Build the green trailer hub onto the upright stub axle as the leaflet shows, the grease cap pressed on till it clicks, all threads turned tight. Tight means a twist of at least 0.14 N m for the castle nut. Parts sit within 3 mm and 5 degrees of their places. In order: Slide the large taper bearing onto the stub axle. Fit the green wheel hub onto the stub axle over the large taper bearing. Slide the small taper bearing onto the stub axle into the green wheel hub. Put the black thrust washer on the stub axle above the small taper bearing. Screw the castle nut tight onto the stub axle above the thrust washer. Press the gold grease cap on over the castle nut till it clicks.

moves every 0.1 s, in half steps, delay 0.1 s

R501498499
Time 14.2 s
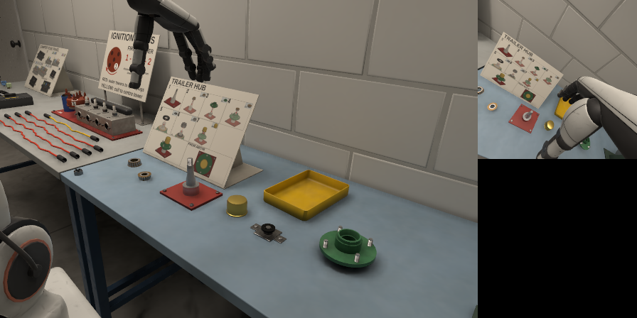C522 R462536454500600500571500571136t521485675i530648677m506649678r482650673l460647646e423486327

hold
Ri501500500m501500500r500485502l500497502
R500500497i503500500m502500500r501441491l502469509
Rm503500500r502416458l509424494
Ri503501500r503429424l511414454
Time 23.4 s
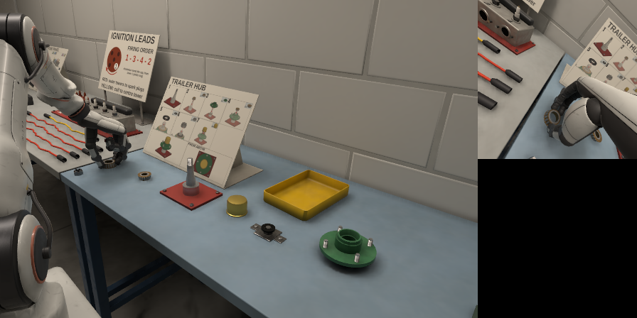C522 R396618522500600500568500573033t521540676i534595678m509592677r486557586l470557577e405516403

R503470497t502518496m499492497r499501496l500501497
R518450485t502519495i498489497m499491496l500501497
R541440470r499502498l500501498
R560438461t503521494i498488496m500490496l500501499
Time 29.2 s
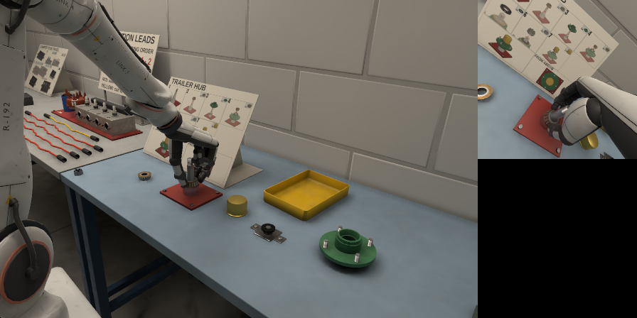C522 R471610475501600500565499576032t521540677i534594678m508592677r486561580l469559572e432489363

Rt500499500i500501500m500501500
Rt500498500i500502500m500502500
Rt500498500i500502500m500503500
Rt501493500i500505500m500506500r500499502l500499502
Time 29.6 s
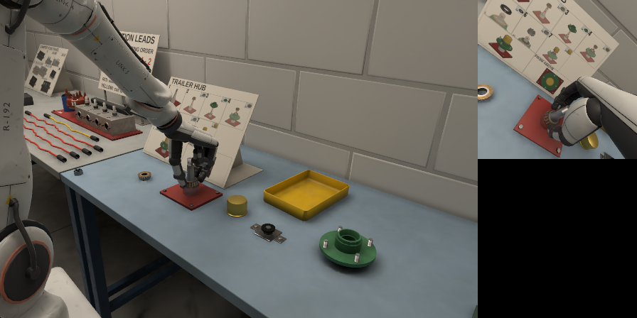C522 R471610475501600500565500576037t520537677i534597678m508594677r486561580l469559572e432489363

Rt501489500i500511500m500512500r500498506l500500504
R500496497t501489499i500510500m500512500r500498505l500499505
R500484497t501493500i500506500r500498509l501497508
R503468497
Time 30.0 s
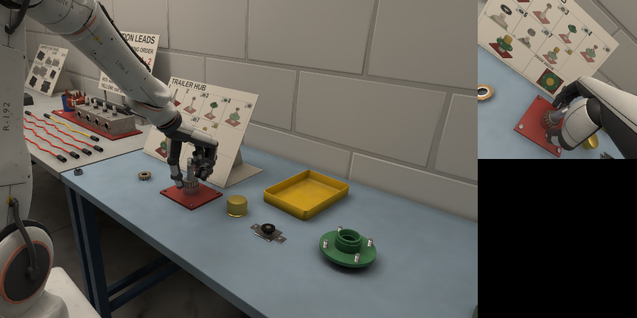C522 R471609475500600500565500576059t521526676i534607678m508606677r486559585l468558577e432489363

R501440499m501500500r500499507l501499503
R501416499t500501500r500500503l501500502
R503404497r500500502l501500502
R510410490r500500501
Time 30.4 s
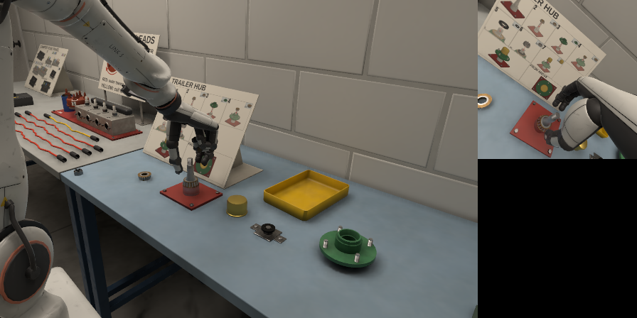C522 R471595475501600500565499576062t521525677i534608678m509607677r486557593l469556583e430487357

R535438473l501499502
R562466455
R582486441
R588496435
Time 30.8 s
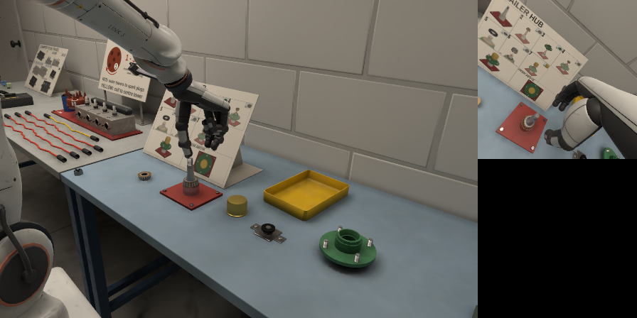C522 R481583468500600500565499576061t521525677i534608678m509607677r486557594l470555585e429486349

R588502435500500500500
R588506435
R589506437
R588508438499498499500
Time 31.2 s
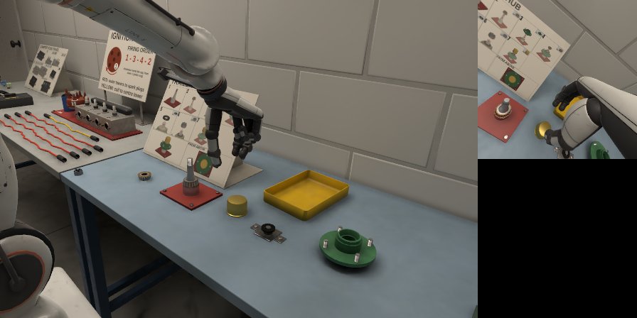C522 R500584454500600501565500576061t521525677i534608678m509607677r486557594l470555585e429486345

R588510435
R586508437
R586508437
R586510437
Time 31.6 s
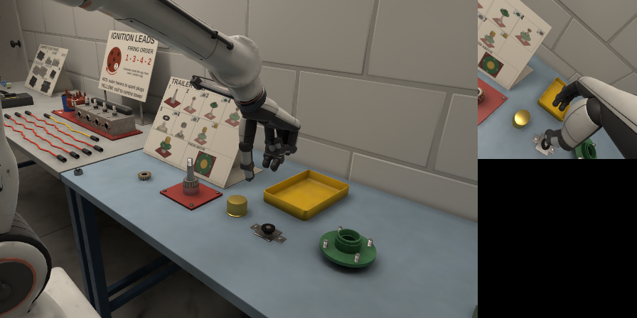C522 R519586441499600501564500577061t521525677i534608678m509607677r486557594l470555585e432486345

R586510437
R585510438
R585510438499500499500
R585514438
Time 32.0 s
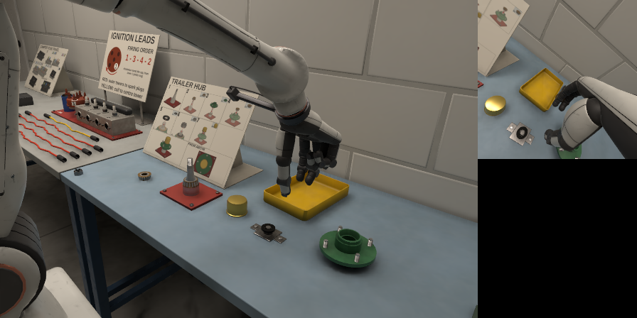C522 R539589428499600500564500577061t521525677i534608678m509607677r486557594l470555585e439487348

R586520437
R581522439
R571526446
R558528456
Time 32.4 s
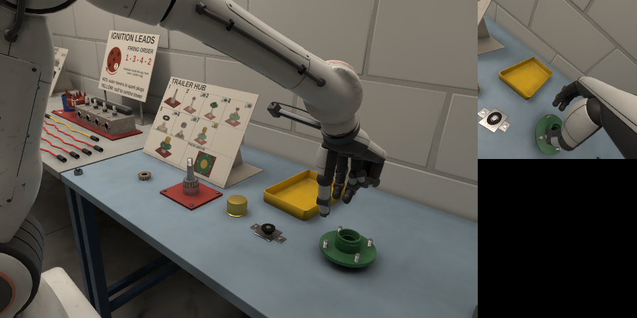C522 R557593414499600500564500577061t521525677i534608678m509607677r486557594l470555585e451490350

R535526473
R517522486
R501512496
hold
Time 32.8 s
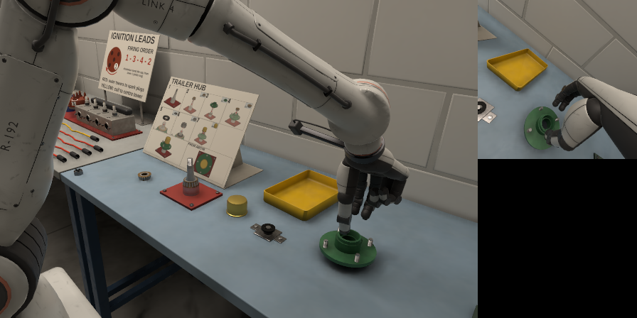C522 R565599409499600500564500577061t521525677i534608678m509607677r486557594l470555585e459493350

R497498500
R499498499500500500500
hold
hold
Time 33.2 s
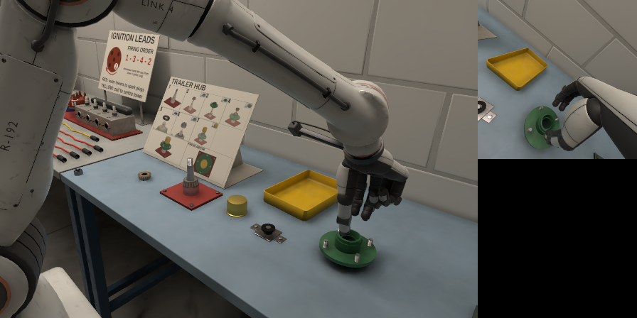C522 R565599409500600500564500577061t521525677i534608678m509607677r486557594l470555585e459493350

hold
hold
R497500500
R496500501
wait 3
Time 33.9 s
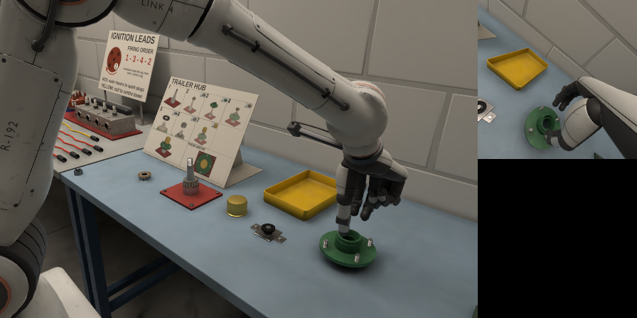C522 R564599410500600500564500577061t521525677i534608678m509607677r486557594l470555585e459493350

R499510496
R499522493
R499538493
R500544494
